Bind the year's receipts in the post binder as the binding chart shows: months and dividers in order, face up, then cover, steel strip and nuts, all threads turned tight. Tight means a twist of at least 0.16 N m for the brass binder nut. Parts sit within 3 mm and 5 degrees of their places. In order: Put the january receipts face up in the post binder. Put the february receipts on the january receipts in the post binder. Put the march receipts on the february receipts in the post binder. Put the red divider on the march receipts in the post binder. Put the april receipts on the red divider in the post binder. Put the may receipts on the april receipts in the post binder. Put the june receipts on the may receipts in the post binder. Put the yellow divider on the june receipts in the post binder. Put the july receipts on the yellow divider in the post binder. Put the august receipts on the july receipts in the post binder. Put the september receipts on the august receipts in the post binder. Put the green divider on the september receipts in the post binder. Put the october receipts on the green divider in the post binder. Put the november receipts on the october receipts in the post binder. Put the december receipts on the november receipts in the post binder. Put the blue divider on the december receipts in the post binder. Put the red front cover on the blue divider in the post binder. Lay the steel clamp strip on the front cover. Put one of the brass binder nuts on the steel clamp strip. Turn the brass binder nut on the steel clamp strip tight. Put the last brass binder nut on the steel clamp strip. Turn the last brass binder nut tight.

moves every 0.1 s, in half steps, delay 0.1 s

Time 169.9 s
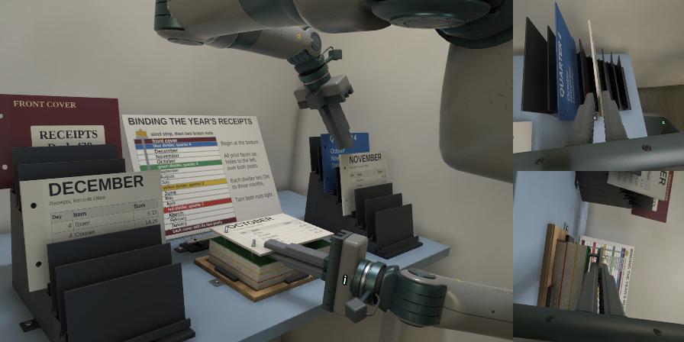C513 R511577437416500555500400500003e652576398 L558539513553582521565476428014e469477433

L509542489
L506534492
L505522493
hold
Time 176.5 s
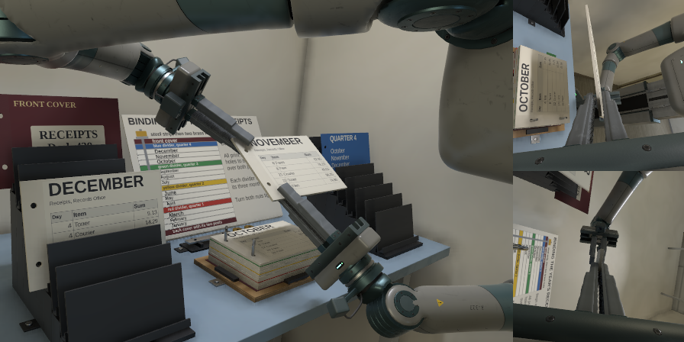C513 R513548434429444542539418458003e644578423 L498533449586549484539418458014e432490375

R501504501497500497500 L462456545501500501500
R500514506491500490500 L465458542503500503500
R498530507481500482500 L485476522507504510500e503470521
R495544507473500476500 L512498495512506522500
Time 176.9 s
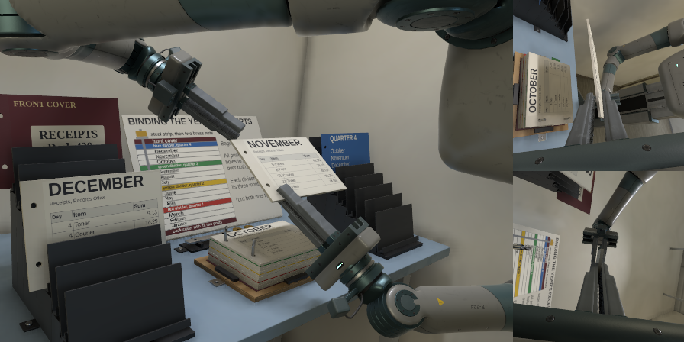C513 R513549434427448544536415461003e646578421 L492527455586549485539419457014e433486381

R494554508468500470500 L540516472517510531500
R494558508465500467500 L558528456521510535500
R494560508465500467500 L569534449522510537500
R494562508465500467500 L578538443522510537500
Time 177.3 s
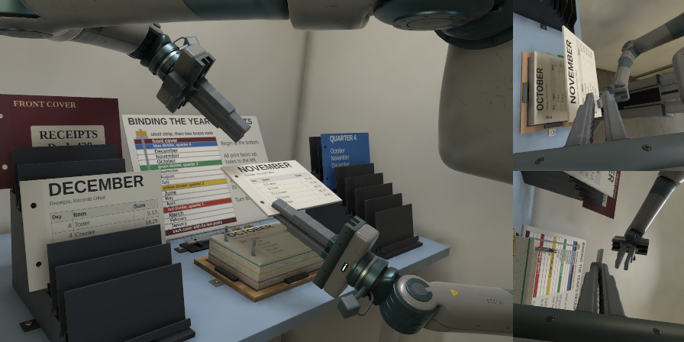C513 R511559436419471552520404478003e651577407 L498530451575565486550431447014e431481376

R497558508468500470500 L583540439521512538500
R500548506472500474500 L584540438521512538500
R500532503480500480500e490484420 L571530450518510529500
R501516501 L544516468
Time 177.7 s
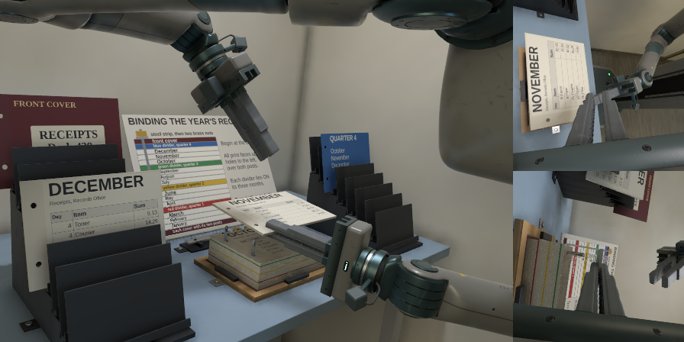C513 R510568437417493555505400495003e651575393 L510536442559580490559449437014e430478374

L521504487505502506500
hold
hold
hold
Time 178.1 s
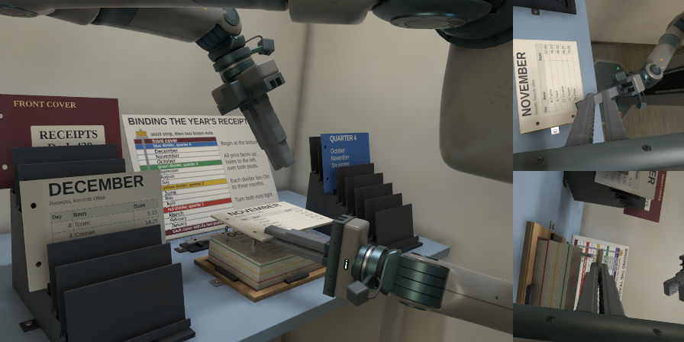C513 R510570437416500555500400500003e651574387 L515538438553584493561456434014e430477375

R503502497500502500500
R503504497 L499498496
R502506496 L477494489500500503500
R501506499 L450488480501502507500e489478461
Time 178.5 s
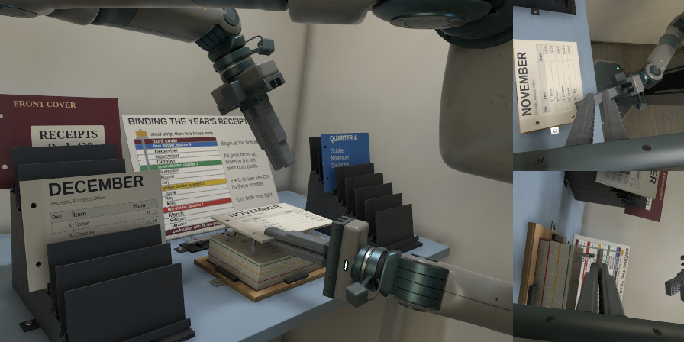C513 R510571437417501556500400500003e650574387 L515538438553584493561456434014e430477374

R501510499 L417480470502502511500
R503514500 L396476462502504514500
R503518500 L381476457501504516500
R501518499 L376476455501504516500
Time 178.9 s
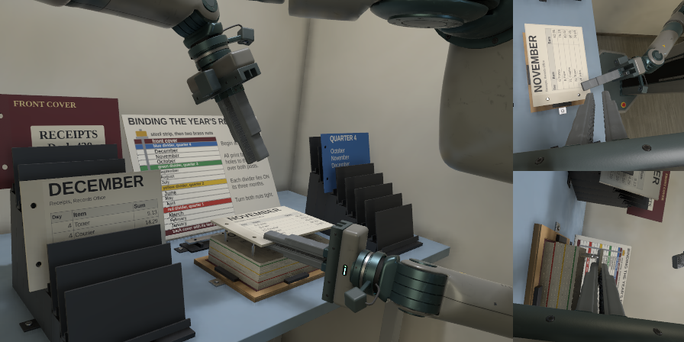C513 R510573437417501556500400500003e650574387 L501535433548588493562461432014e428473365

L374478455502504517500
L374480455502504517500e496480420
R503500500 L372484453502504517500e499484423
L374486452501504516500e501486429
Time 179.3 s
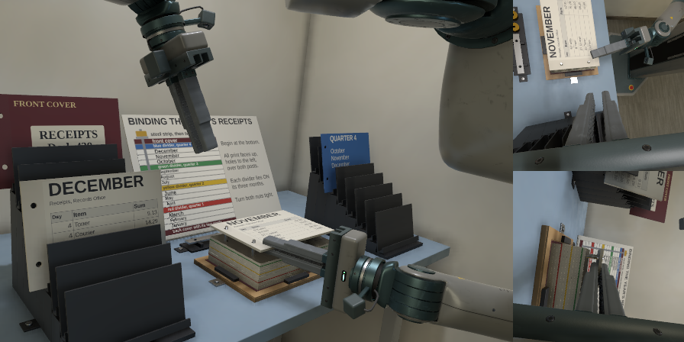C513 R510575437417501556500400500003e651574388 L476532424539592494564468430014e426469347

L374492452501502516500e502492431
L375496454501502513500e505492439
L389498460501502513500e504500451
L411500467501502510500e505498466
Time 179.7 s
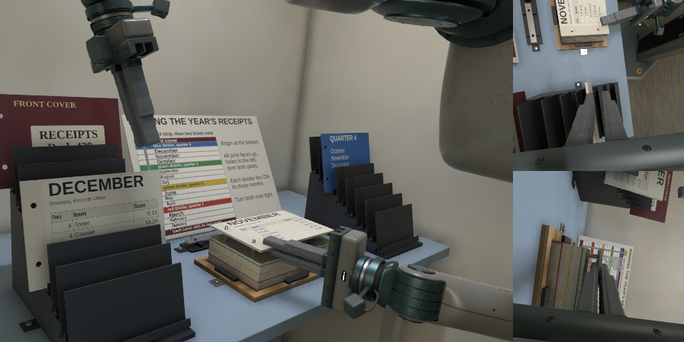C513 R510575437417501556499400500003e651574388 L457531417533594494565473429014e427468338

L444500480e502498482
Le500502492
L495498497
hold
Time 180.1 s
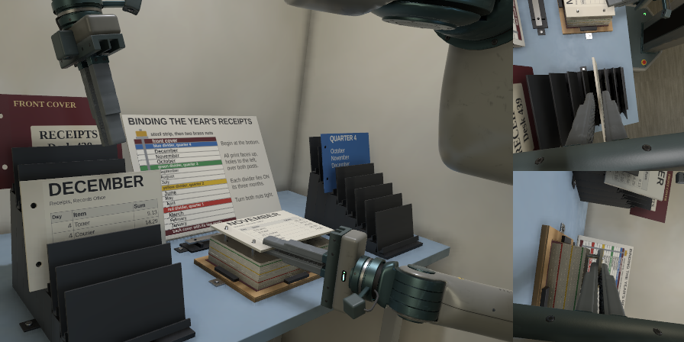C513 R510575437417501556499400500003e651574388 L447531414530595494566475429014e427468333

hold
L501498499
L503506497
R503502500 L507518496
L510536493
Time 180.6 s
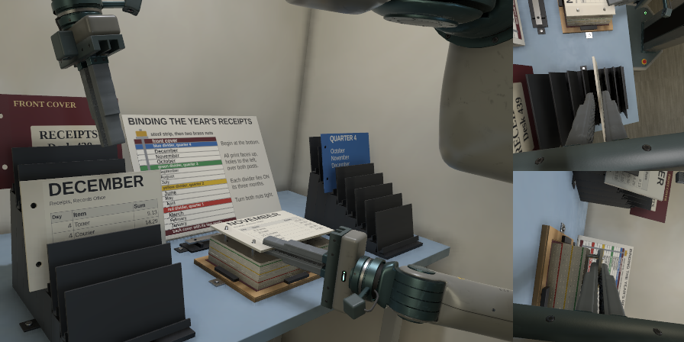C513 R510575437417501556499400500003e651574388 L447532414529595494566476429014e427469333

R501502499 L513548491499502501500
L513554488
L512552489
R503498500 L510546491
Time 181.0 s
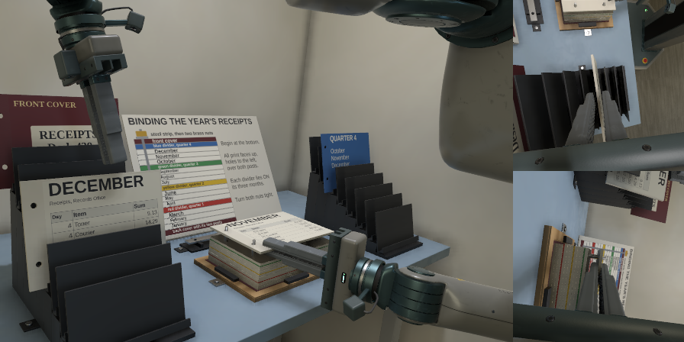C513 R510576437417501556499400500003e651574389 L448539413529596493565475428014e428471332

L510538493
L507526493
L507514496
hold
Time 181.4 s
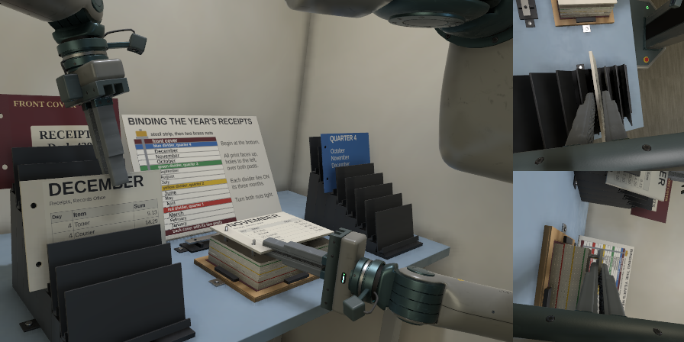C513 R510576437417501556499400500003e651574389 L450547411529595493565475428014e428474331

hold
hold
R503498500501500501510 L501498499500500500486
hold
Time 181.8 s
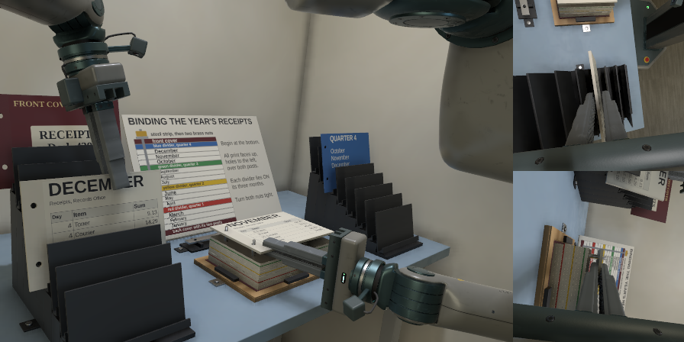C513 R510576437417501556500400500003e651574389 L450548411529596493565475428014e428474331

hold
R501498499500500500500
R504498499 L503494500
R514496495 L500478503
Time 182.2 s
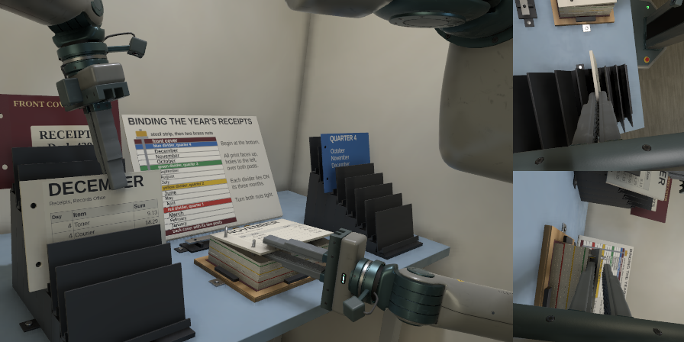C513 R510576437417500556500400500014e651574389 L450548411529596493565475428004e428474331

R525496491 L497458508
R535498488 L491426514e498474510
R539500487 L490400522e498464518
R540498488 L502392536e497456532
